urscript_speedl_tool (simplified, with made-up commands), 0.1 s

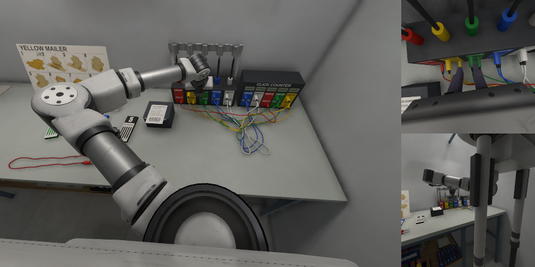R -7 470 579, 0 87 50, 100 -1 1, 23. Base. Head 4 54. Camera 584, 0 81 59, 100 0 0

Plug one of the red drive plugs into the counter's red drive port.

speedl(in_tool([-0.053, -0.186, -0.069, 0.79, 0.03, -1.38]), a=5)
rq_move(201)
set_base([0.000, 0.000, 0.00])
set_head([0.00, 0.00])
